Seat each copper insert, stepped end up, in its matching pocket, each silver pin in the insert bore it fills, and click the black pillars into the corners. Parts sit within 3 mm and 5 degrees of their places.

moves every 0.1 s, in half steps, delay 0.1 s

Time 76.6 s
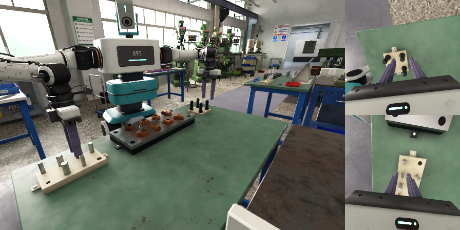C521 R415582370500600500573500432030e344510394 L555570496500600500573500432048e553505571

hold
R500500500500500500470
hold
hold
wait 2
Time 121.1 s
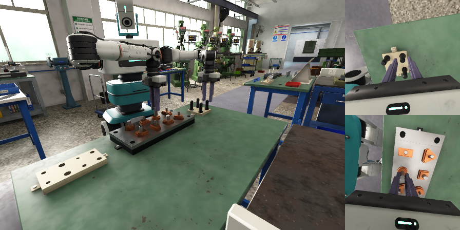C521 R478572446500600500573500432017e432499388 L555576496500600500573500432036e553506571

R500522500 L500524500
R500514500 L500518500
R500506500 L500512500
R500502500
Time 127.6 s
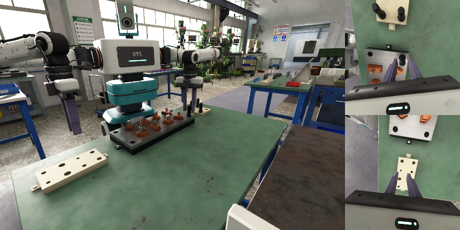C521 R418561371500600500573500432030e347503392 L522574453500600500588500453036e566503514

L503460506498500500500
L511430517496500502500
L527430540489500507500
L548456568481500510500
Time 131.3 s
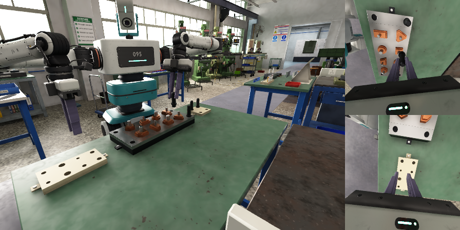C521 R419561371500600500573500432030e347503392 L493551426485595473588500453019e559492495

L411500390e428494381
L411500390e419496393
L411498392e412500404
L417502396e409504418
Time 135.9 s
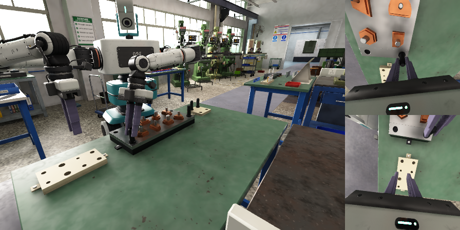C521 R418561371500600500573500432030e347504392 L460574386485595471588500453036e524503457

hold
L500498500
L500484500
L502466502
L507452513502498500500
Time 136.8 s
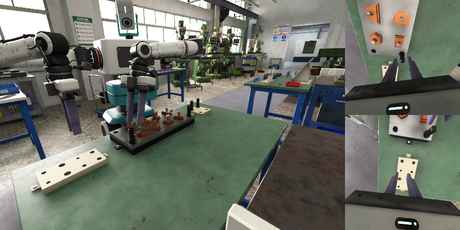C521 R418561371500600500573500432030e347504392 L468563399489597476591500458036e533495464

L578504619521482492500
L578504623523484494500
L577502625523484494500
L577502625523482494500
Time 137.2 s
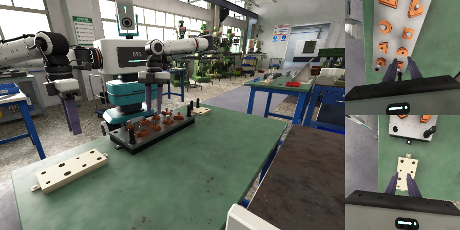C521 R418561371500600500573500432030e347504392 L484563422496599488595500469036e548492478

L577502625525482494500e551488579
L577502625525484494500e547490584
L575502625525484494500e544498590
L575502625524484496500e540506598
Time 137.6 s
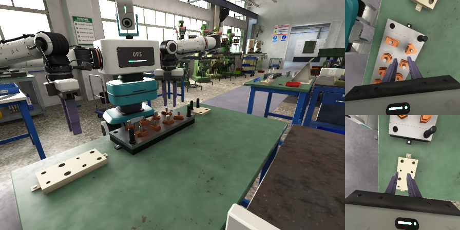C521 R419561371500600500573500432030e347504392 L503563453501600505599500483036e560491498

L575500625524484498500e535510609
L575500625524482498500e526510617
L574500623524482498500
L568504616522484498500
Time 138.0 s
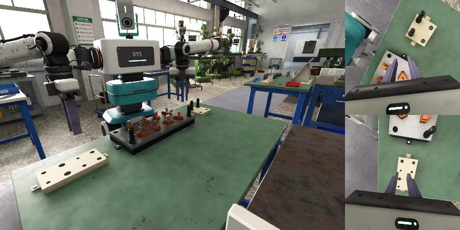C521 R419561371500600500573500432030e347503392 L518563476501598520600500495036e566493524

L559514604520488500500
L540534570516492499500
L521552536510496499500
L509560515
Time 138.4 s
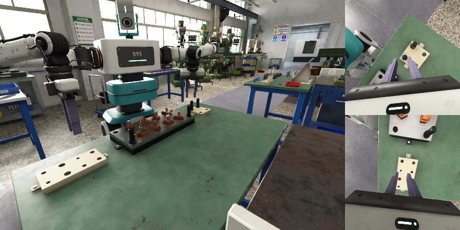C521 R418561371500600500573500432030e347503392 L529570495499595532600500503036e566500540

L504558504
L502542500
L500522500
L500508500
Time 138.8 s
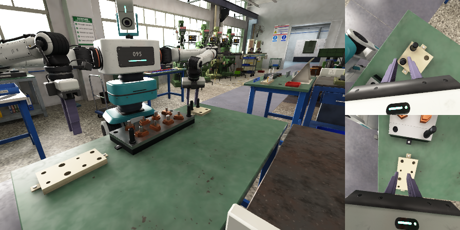C521 R419561371500600500573500432030e347503392 L530580496499594533600500503036e566503539

hold
hold
L500500500500500500464
hold
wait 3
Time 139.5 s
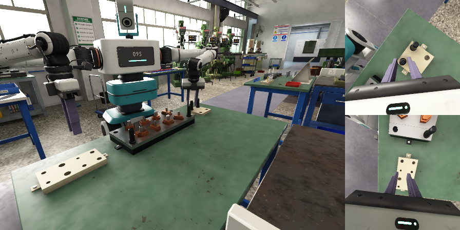C521 R419561371500600500573500432030e347503392 L530580496499595533600500503030e566503539

hold
L500496500
L500484500e500490504
L500466500e498482502
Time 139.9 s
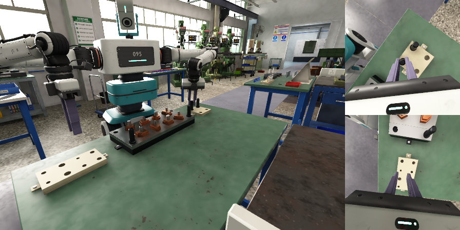C521 R419561371500600500573500432030e347504392 L530579496499595532600500503019e566502539

L498442500e498476504
L490430495
L469450481
L445476465
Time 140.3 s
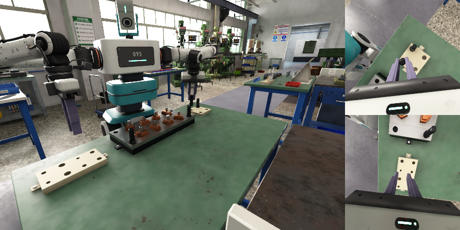C521 R419561371500600500573500432030e347503392 L527566494499595532600500503019e566497537

L420492447
L403498435e493476367
L401500437e478480364
L410502444e472484385
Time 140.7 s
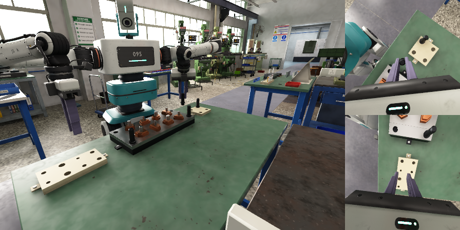C521 R419561371500600500573500432030e347504392 L510565483500594533600499503019e564493508

L439506463
L468508479498498502500
L489510491
L498510498
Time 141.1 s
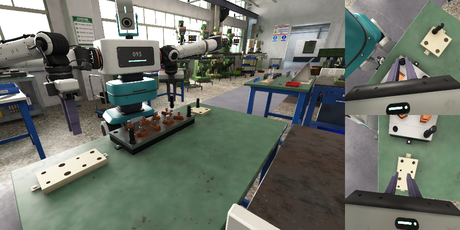C521 R419561371500600500573500432030e347504392 L498567477499595532600500504019e560492497

L500508498
L500504500
hold
hold
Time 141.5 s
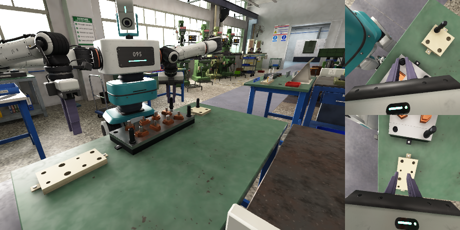C521 R419561371500600500573500432030e347504392 L498568476499595532600500504019e560493497

L500500500
L500506500
L498512500
L498516500
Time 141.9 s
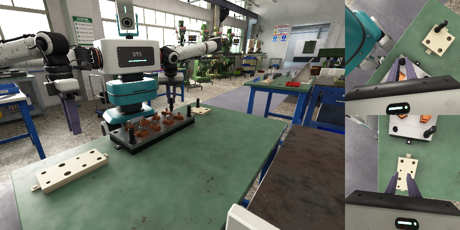C521 R419561371500600500573500432030e347504392 L498570477499595532600500504019e560494497

L500516500
L500514500
L500512500
L500510498
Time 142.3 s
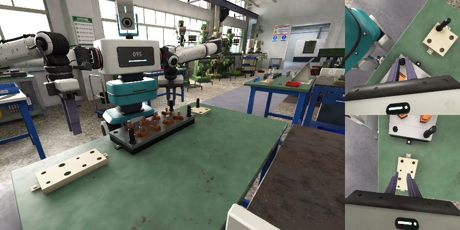C521 R418561371500600500573500432030e347504392 L498574476499595532600500504019e560496496

L500510500
L500508500
L500508500500500500500
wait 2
L500502500
L500496500
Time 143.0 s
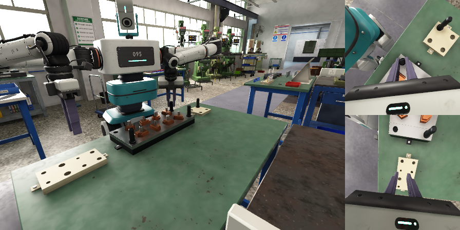C521 R418562371500600500573500432030e347504392 L498574476499595533600500504019e560496496

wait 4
L500498500
hold
hold
hold
L500500500500500500517
hold
hold
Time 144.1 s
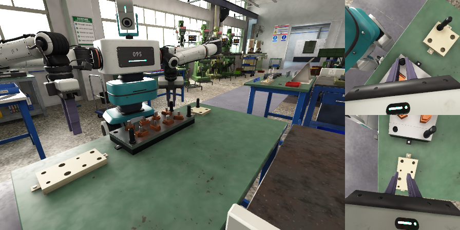C521 R419561371500600500573500432030e347504392 L498574476499595532600500504019e560496496

hold
hold
hold
L500494500
L500482500
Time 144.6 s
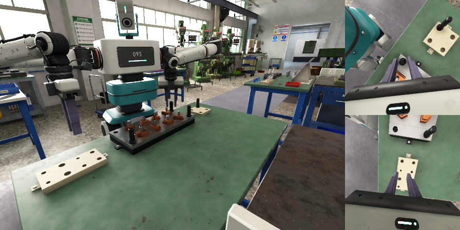C521 R419561371500600500573500432030e347504392 L498574476499595532600500504036e560496496

L500462500
L502436500
L511428509502500500500
L534450527504500500500
